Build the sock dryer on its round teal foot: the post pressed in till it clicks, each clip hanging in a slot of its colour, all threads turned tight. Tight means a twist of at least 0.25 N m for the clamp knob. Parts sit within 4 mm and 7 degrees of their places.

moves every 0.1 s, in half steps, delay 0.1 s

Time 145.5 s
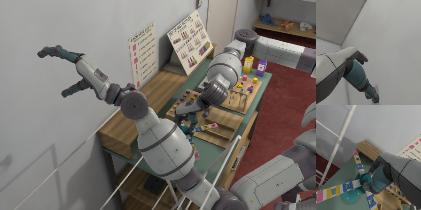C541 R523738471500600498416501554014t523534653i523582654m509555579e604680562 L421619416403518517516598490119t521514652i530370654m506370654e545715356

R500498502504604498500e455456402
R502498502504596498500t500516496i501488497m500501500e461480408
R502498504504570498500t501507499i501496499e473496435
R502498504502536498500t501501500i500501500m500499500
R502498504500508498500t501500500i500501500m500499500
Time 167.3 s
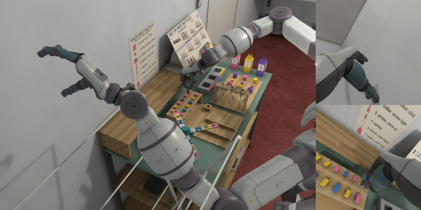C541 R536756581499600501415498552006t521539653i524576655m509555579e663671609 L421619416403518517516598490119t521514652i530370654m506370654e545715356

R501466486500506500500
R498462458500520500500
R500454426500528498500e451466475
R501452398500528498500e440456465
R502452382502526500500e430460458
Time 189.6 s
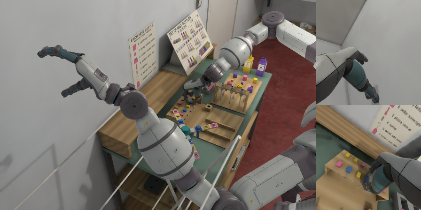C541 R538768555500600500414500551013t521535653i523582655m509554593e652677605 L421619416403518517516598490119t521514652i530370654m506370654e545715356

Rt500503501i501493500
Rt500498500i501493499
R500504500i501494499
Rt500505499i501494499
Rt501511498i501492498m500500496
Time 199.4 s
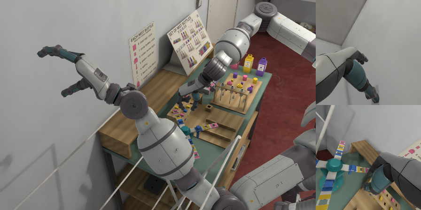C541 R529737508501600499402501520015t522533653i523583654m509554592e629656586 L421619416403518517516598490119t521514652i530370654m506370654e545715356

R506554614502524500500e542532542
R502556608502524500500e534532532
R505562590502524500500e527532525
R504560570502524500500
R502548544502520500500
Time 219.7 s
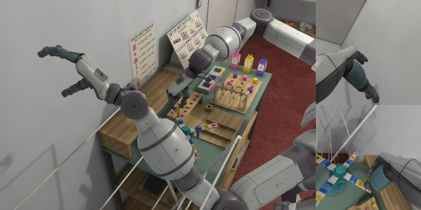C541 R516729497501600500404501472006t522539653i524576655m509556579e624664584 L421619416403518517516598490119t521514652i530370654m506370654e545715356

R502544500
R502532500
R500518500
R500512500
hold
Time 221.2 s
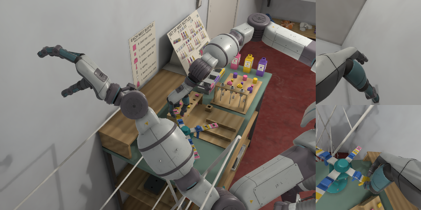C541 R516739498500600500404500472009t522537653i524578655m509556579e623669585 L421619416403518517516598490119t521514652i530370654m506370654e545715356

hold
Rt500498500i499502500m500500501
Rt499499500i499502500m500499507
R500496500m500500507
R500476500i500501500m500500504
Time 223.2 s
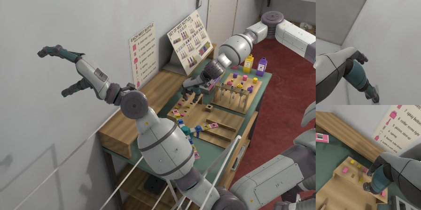C541 R537759549500600499412501548014t522534653i523583655m508554593e650676604 L421619416403518517516598490119t521514652i530370654m506370654e545715356

hold
R500500500500502500500
hold
hold
hold
R491514490
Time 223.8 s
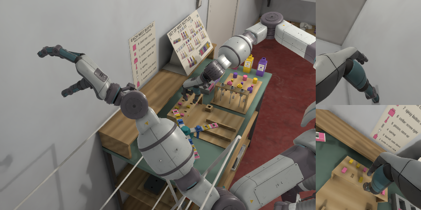C541 R537760549500600500414500551014t522534653i523583655m508554593e650677604 L421619416403518517516598490119t521514652i530370654m506370654e545715356

R481526479
R485532481
R492530492e486512493
R498522500
R500512500
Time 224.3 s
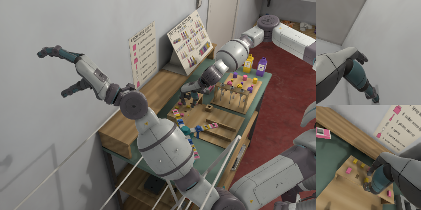C541 R534766546500600500414500551015t522534653i523583655m508554593e645680602 L421620416403518517516598490119t521514652i530370654m506370654e545715356

R502506500
hold
hold
Rt500501500i500498500
Rt500504500i501495500
Ri501494500
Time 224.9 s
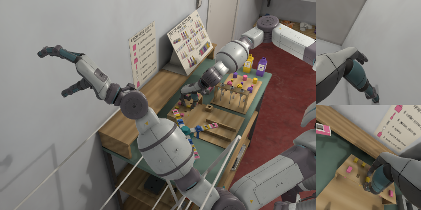C541 R534768546500600500414500551014t522534653i523583655m508554593e645681602 L421619416403518517516598490119t521514652i530370654m506370654e545715356

Rt499504500i500494500
Rt499504500i500494500
Rt500501500i501494500
Ri500497499
Rt501505499i501494498m500500499
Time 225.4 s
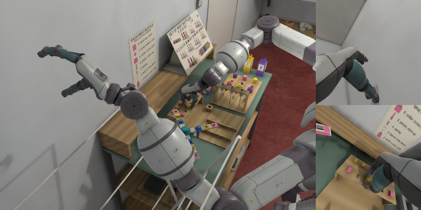C541 R534767546500600500414500551007t521538653i524576656m508554593e645681602 L421619416403518517516598490119t521514652i530370654m506370654e545715356

Rt501510497i501491497m501500496
Rt501512497i501490497
Ri502490497m500500496
Ri502489497m500500496
Rt501511497m500500496
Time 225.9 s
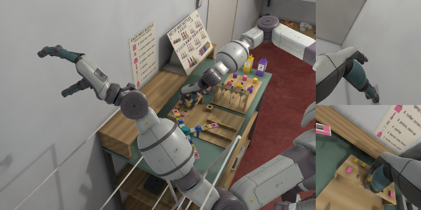C541 R534768546500600500414500551006t521538653i524575655m509554589e645681602 L421619416403518517516598490119t521514652i530370654m506370654e545715356

Rm500500496
hold
Rm500500496
hold
Rm500501497
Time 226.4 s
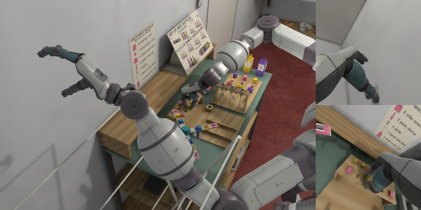C541 R534768546500600500414500551005t521539653i524575655m509554582e645681602 L421619416403518517516598490119t521514652i530370654m506370654e545715356

hold
R500484500
R500458500
R498432500e506460500
R500418500e506450498
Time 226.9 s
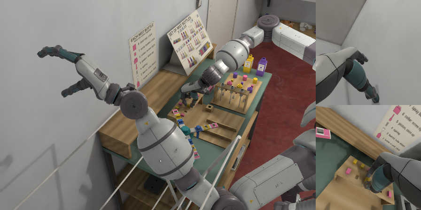C541 R534764546500600500414500551006t521539653i524575655m509555580e646679602 L421619416403518517516598490119t521514652i530370654m506370654e545715356

R500428500
R500452500
R497462484500490498500
R494454460500478498500
R494442432500474500500e485462485
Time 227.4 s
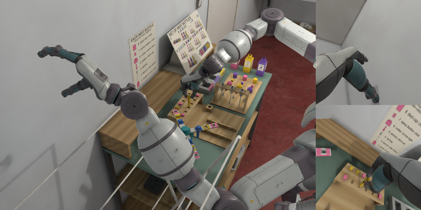C541 R534747544500600500412500548006t521539653i524575655m509555580e647670602 L421619416403518517516598490119t521514652i530370654m506370654e545715356

R493436410500474500500e469460474
R491434393500476500500e458464468
R490440389500480500500e454462462
R490444389500482500500e450466457
R490444389500482500500e448464451
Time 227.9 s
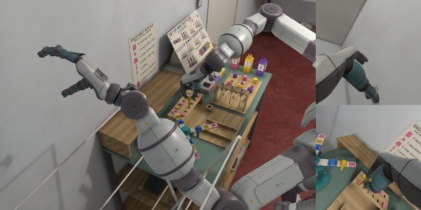C541 R532732523500600501404500529006t521539653i524575655m509555580e639660595 L421619416403518517516598490119t521514652i530370654m506370654e545715356

R492448389498482498500e449468449
R490448387498482498500t502511498m500501499e447472445
R490454385500482500500e447472441
R490458383500482500500e447474437
R488464381498482500500e447478433
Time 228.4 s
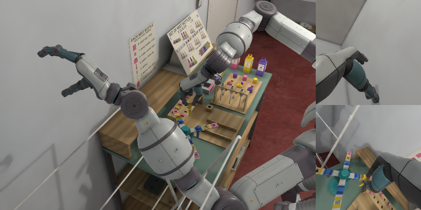C541 R529717490501600501401501511006t521539653i524575655m509556579e624651580 L421619416403518517516598490119t521514652i530370654m506370654e545715356

R488470379498480500500e446486429
R490478379500478500500e448492429
R490492379500476500500e448500427
R491516395498476502500e455514440
R492536419498476502500e466526460
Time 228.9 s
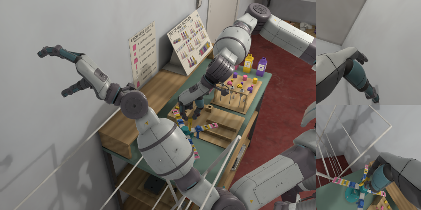C541 R527710457501600501400502491006t521539653i524575655m509556579e609648560 L421619416403518517516598490119t521514652i530370654m506370654e545715356

R496546452498480500500
R497538478498486500500
R500528494
R500518498498496502500
R500508500
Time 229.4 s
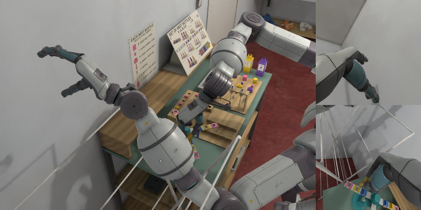C541 R525719444501600501403501476006t521539653i524575655m509556579e603654554 L421619416403518517516598490119t521514652i530370654m506370654e545715356

R500504500
hold
hold
Rt503511497i501490497
hold
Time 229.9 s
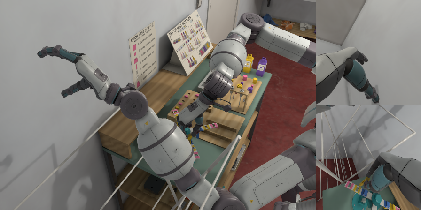C541 R525720444500600500403501475006t521539653i524575655m509556579e603655554 L421619416403518517516598490119t521514652i530370654m506370654e545715356

hold
R502500500
R506502500
R510502503
R510502503
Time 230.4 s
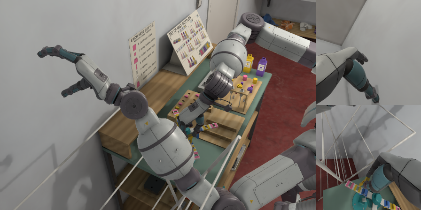C541 R526721444500600500403501475006t523539653i524575655m509556579e603656554 L421619416403518517516598490119t521514652i530370654m506370654e545715356

R510502501
R512502501
R512504501
R510504503
R506506502
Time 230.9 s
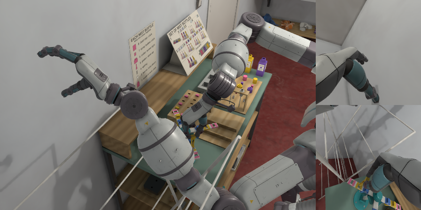C541 R529721444500600500403500475006t523539653i524575655m509556579e604656556 L421619416403518517516598490119t521514652i530370654m506370654e545715356

R502508502t500511497
R498510502e500500500
R498510500e500496498
R500508498e498502498
Re498502498
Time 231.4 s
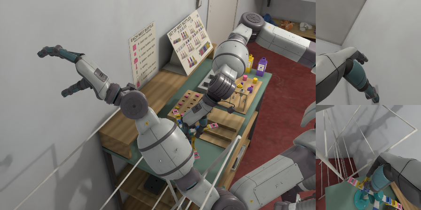C541 R529724445501600500403501475006t522539653i524575655m509556579e604656556 L421619416403518517516598490119t521514652i530370654m506370654e545715356

hold
hold
hold
R500520502
R500542502
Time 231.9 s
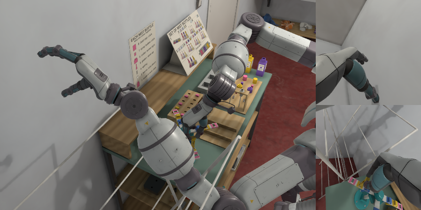C541 R530724445500600500403500475006t522539653i524575655m509556579e604656556 L421619416403518517516598490119t521514652i530370654m506370654e545715356

R500554502
R500554500e492528498
R502544500e494516496
R502530500e496512498
R500518500e498510500
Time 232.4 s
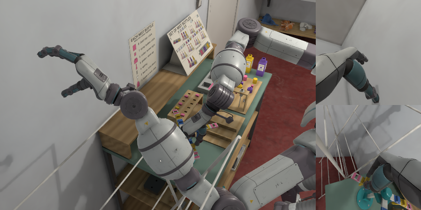C541 R530737445501600500403501475006t522539653i524575655m509556579e602663556 L421619416403518517516598490119t521514652i530370654m506370654e545715356

R500512500e498510500
hold
hold
hold
R500500500
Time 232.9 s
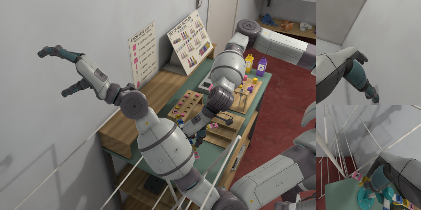C541 R530739445501600500403501475006t522539653i524575655m509556579e602665556 L421619416403518517516598490119t521514652i530370654m506370654e545715356

Rt501508498i501492498
Rt500503499i500497499
Rt500499500i500501500
hold
Rt500499500
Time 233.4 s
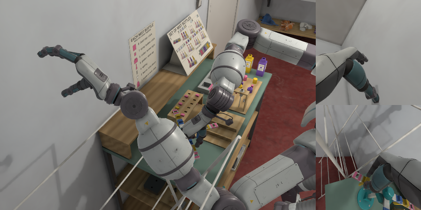C541 R530739445500600500403501475008t522538653i523577655m509556579e602665556 L421619416403518517516598490119t521514652i530370654m506370654e545715356

Rt500499500i500501500
Rt500497500i499503500
Rt500495500i499506500m500498503
Rt500497500i499504500m500499504
Rt500500499m500499509
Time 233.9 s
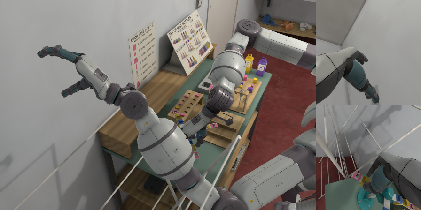C541 R530739445500600500403501475014t521533653i523581655m509555581e602665556 L421619416403518517516598490119t521514652i530370654m506370654e545715356

R500496500t500502500m500501506
R500476500t500501500i500499499m500500504
R500456506500502500500t500499500i500500499m500500503
R496448540500516500500i500501500
R492452578502530500500m500500503e530464534
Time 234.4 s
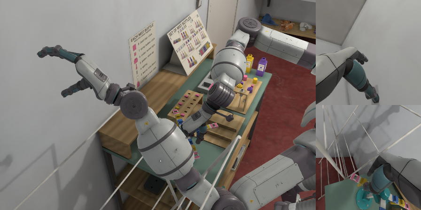C541 R530733446500600500403500477014t521534653i523582655m509555589e603662557 L421619416403518517516598490119t521514652i530370654m506370654e545715356

R491466604500532500500m500500503e540470548
R490486614500526500500e545488560
R488500620500522500500m500500502e547500562
R488510620500520498500e549504563
R490518618500520498500e549510561
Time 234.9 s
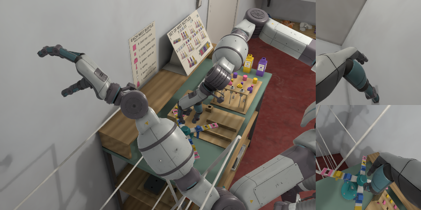C541 R527728475500600500400500502015t521533653i523583655m509555593e614657571 L421619416403518517516598490119t521514652i530370654m506370654e545715356

R488516616502518500500e547510554
R490524616502518500500e543518550
R488528616502518500500e544518546
R488530614500518500500e542520542
R488536612500518500500e542520540
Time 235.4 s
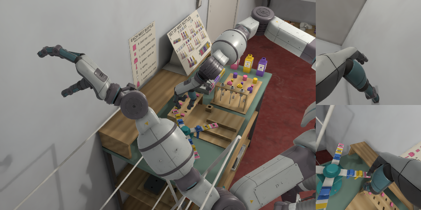C541 R524734507501600500402501519015t521533653i523583655m509555593e626661585 L421619416403518517516598490119t521514652i530370654m506370654e545715356

R490542612502518500500e538524536
R490544610502518500500e534526532
R491556604500520500500e529534528
R489556596500522502500e519532519
R492560574502522502500
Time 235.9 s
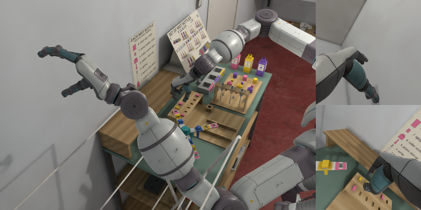C541 R521746536501600499407501537015t521533653i523583655m509555593e636668595 L421619416403518517516598490119t521514652i530370654m506370654e545715356

R495556554502518500500
R496544530502514500500
R499532516502510502500
R500522504500506502500
R500512502500504500500
